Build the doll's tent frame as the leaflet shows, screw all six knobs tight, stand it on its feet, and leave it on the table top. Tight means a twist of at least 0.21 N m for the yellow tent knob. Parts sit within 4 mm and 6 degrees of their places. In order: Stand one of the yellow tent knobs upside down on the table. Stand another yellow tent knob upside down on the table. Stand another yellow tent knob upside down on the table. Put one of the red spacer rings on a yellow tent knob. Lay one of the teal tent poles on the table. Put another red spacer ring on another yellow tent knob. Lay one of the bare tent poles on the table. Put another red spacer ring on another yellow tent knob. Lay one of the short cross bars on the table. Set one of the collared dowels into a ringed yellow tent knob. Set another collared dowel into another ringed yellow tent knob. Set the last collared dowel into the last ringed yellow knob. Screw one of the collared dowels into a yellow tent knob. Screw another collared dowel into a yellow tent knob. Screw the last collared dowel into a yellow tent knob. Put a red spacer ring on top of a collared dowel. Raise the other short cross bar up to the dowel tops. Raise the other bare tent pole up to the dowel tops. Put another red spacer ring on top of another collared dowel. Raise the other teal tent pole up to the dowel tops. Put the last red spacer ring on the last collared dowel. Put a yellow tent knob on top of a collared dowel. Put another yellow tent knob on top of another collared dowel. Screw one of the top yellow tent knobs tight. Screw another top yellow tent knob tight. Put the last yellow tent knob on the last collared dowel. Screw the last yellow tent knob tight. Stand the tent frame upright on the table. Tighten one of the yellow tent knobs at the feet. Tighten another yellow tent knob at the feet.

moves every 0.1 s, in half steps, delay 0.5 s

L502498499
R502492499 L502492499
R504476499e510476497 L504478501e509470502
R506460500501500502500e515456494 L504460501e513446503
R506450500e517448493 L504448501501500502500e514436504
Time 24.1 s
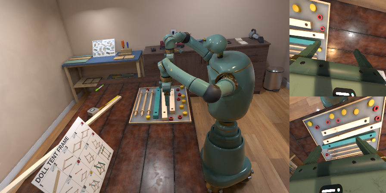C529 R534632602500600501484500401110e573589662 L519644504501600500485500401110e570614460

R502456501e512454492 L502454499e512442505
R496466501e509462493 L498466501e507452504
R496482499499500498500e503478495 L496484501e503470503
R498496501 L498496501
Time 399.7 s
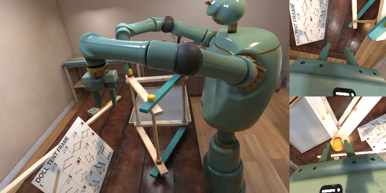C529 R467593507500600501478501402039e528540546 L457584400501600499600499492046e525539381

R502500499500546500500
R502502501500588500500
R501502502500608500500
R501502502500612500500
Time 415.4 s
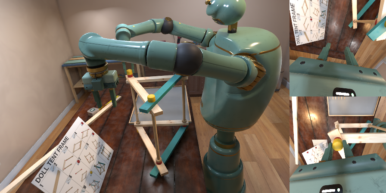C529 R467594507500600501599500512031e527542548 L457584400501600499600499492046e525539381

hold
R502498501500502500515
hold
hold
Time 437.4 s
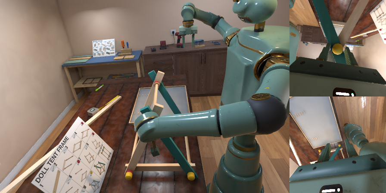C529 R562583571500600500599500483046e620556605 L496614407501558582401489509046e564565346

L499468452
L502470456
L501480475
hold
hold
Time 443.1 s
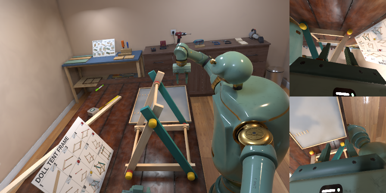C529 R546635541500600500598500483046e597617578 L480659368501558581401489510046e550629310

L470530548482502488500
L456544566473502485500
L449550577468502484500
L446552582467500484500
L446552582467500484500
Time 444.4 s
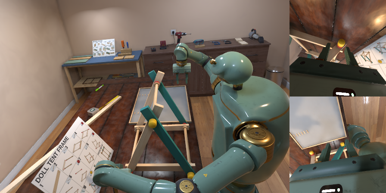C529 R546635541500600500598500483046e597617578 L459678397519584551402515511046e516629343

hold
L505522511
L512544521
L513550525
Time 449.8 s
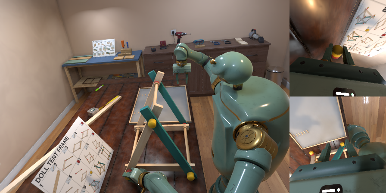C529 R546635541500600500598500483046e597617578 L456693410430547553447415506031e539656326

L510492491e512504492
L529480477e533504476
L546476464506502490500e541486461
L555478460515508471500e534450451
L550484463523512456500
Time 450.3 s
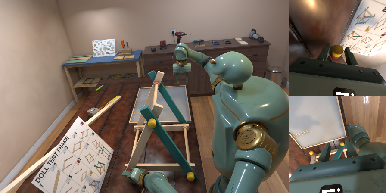C529 R546635541500600500598500483046e597617578 L456693410430547553448415506046e539657326

L539494470523512450500
L531498477521512448500e501466487
L531500479521512442500
L539500475521514428500
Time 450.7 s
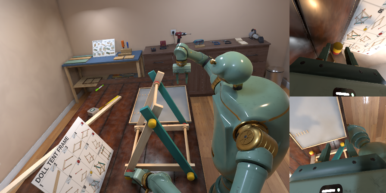C529 R546635541500600500598500483046e597617578 L461690406431548554446416505046e545656321

L545498469517514414500
L549494467512514409500
L550494463503516408500
L549492461495516408500
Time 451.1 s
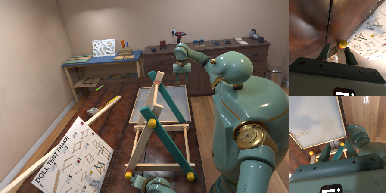C529 R546635541500600500598500483046e597617578 L470689399454559566421439499046e548645314

L549492459487516408500
L548492457479518410500
L544490458475518418500
L534488467475516434500
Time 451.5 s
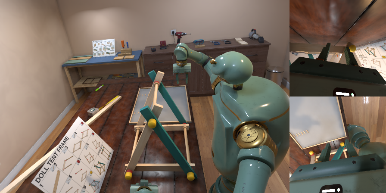C529 R546635541500600500598500483046e597617578 L480689393497565576400493502046e544643316

L525492476479514454500
L513494488487508477500
hold
hold
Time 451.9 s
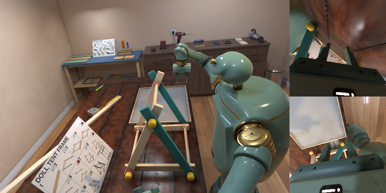C529 R546635541500600500598500483046e597617578 L490688384546556569418556509046e532641325

hold
L500500500 B499499500
B493495500
B483489500
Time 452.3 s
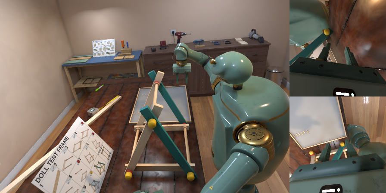C529 R546635541500600500598500483046e597617578 L495686378569544558443582505046e525639333

B474483500
B467478499
B462475499
B462474500
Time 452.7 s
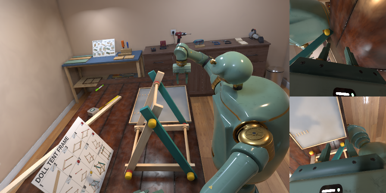C529 R546635542500600500598500483046e597617578 L495686379569544557444582505046e525639333

B465476500
B471481500
B480487500
B491493500
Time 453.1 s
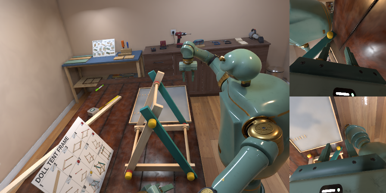C529 R559635548500600500598500482046e608617584 L508686385569544557443582505046e535639339

hold
hold
hold
hold
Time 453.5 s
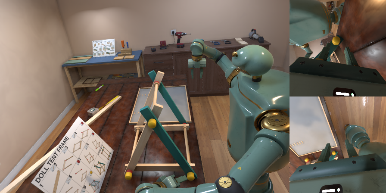C529 R574635556500600500598500483046e624617592 L523685393569544557443582505046e551639347

hold
hold
hold
hold
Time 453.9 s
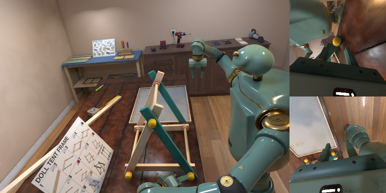C529 R575635557500600500598500483046e626617593 L524686394569544557444582505046e553639349

hold
hold
hold
hold
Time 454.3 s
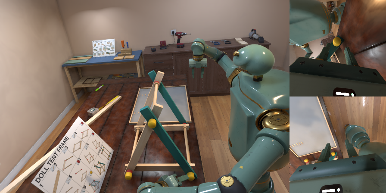C529 R575635557500600500598500483046e626617593 L524686394569544557443582505046e553639349

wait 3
L520510513
L538518525
L541522528
L537520527
L532518524499498498500
L524512518
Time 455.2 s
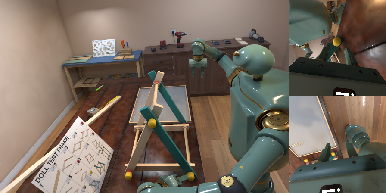C529 R575635557500600500598500483046e626617593 L524686394569544557443582505046e553639349

L515508510500500500500
L505502505
hold
L500498500500500500460
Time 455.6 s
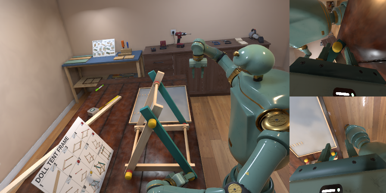C529 R575635557500600500598500483046e626617593 L533691400569544557444582505046e558643344

L500498500500500500460
L500498500500500500468
hold
hold
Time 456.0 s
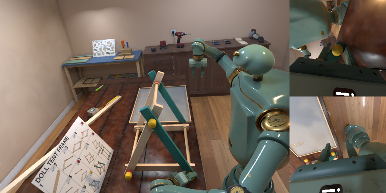C529 R575635557500600500598500483046e626617593 L535692402569544557444583505046e559644343

L500500500502500506500
L500500500502500514500
L500500500502500522500
L500500500503500526500
L499502498502500531500
L499502498503500532500
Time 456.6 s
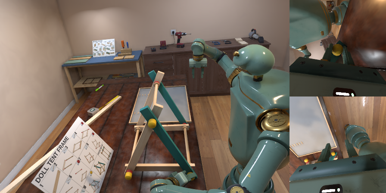C529 R575635557500600500598500483046e626617593 L535692402569544557444583505031e559644343

L499500498502500522500
hold
L500500500
hold
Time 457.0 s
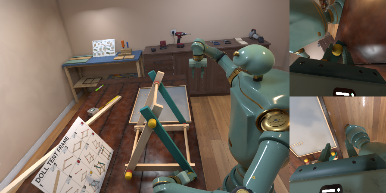C529 R575635557500600500598500483046e626617593 L535692402563552558433574506031e562643340

L500500500501500504500
L498500499503500520500
L498502499504500536500
L498502499503502541500
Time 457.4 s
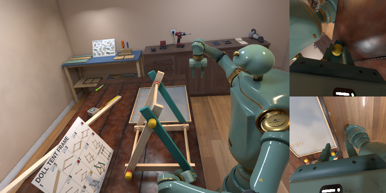C529 R575635557500600500598500482046e626617593 L535693402554560559423563507031e566642336

L498502499502502537500
L498500499503500524500
hold
hold
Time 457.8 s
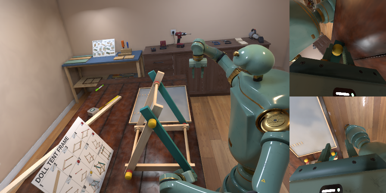C529 R575635557500600500598500483046e626617593 L535693403549564559417556507031e567642335

L498500499502502520500
L498500499505502538500
L498500499504500545500
L498498499505500538500
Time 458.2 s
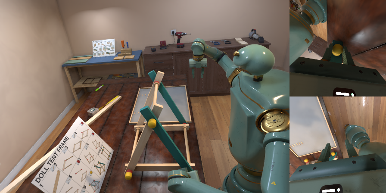C529 R575635557500600500598500482046e626617593 L534693403535572561408538508031e574640330

L498498499503500526500
hold
hold
hold
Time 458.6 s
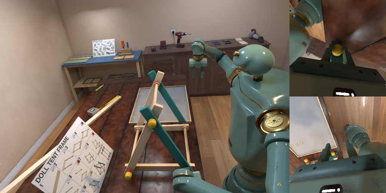C529 R575635557500600500598500483046e626617593 L534693403523575562403522510031e577639328

L498500499502500520500
L498500499502500537500
L498498499504500543500
L498496499505500540500
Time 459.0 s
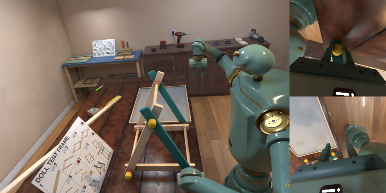C529 R575635557500600500598500482046e626617593 L534693403513577563401508510031e582637325

L500498500503500526500
hold
hold
hold
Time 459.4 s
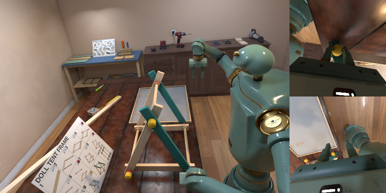C529 R575635557500600500598500483046e626617593 L533693403500577564401492510032e586636323

hold
hold
L504500499
hold
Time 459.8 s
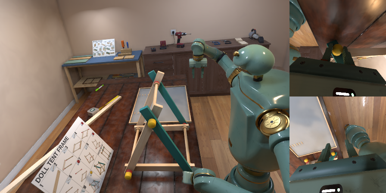C529 R575635557500600500598500483046e626617593 L533693403489575565403478509032e591633321

hold
L502498499500500500500
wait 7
L500500500500500500514
hold
hold
L502498499
L503494495
L505480482500502500500
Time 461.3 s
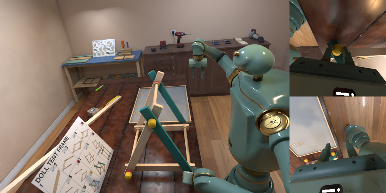C529 R575635557500600500598500483046e626617593 L533693403489575565403478509033e591633321

L508464469
L509458464
L508464469
L503478482
hold
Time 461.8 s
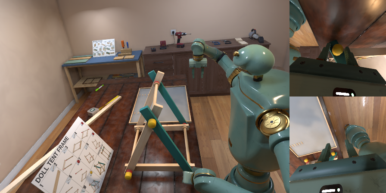C529 R575635557500600500598500483046e626617593 L533693402489575565403478509046e591633321

hold
L500500500
hold
hold
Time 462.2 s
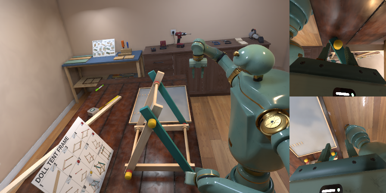C529 R575635557500600500598500483046e626617593 L535685396489575565403478510046e597627319

hold
hold
L500498500
L499498498
hold
L500500500
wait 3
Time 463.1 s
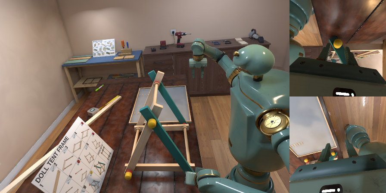C529 R575635557500600500598500483046e626617593 L534684395489575565403478510046e597627319

hold
hold
hold
hold
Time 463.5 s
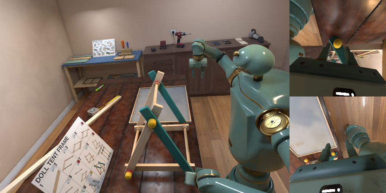C529 R575635557500600500598500483046e626617593 L534684395489575565403478510046e597627319

hold
hold
hold
hold
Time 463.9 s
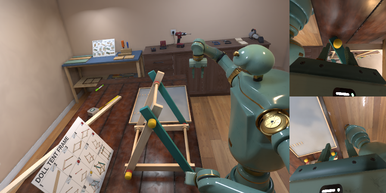C529 R575635557500600500598500483046e626617593 L534684395489575565403478510046e597627319

done
